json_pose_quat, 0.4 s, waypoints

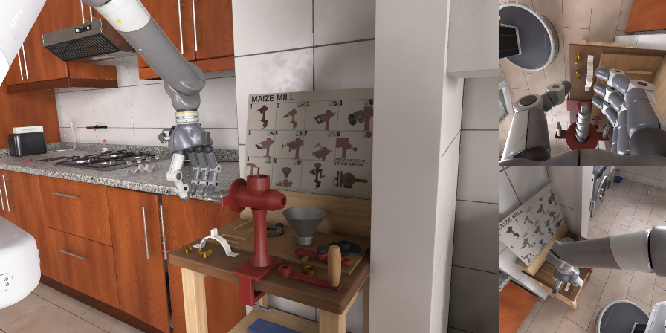R 582 88 172, -1 -2 -100, 99 15 -1, 40, tips 0 -33 176, 30 30 178, 0 31 178, -30 31 178. Base. Camera 10 -628 389, 73 66 -18, 66 -75 -4
{"arm": {"position": [0.582, 0.088, 0.172], "rotation": [0.005, 0.651, 0.759, -0.010], "gripper": 0.040, "thumb": [0.000, -0.033, 0.176], "index": [0.030, 0.030, 0.178], "middle": [0.000, 0.031, 0.178], "ring": [-0.030, 0.031, 0.178]}, "base": [0.000, 0.000, 0.000]}

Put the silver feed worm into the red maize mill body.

{"arm": {"position": [0.561, 0.087, 0.164], "rotation": [-0.001, 0.654, 0.756, -0.001], "gripper": 0.041, "index": [0.030, 0.031, 0.178], "ring": [-0.030, 0.030, 0.178]}}
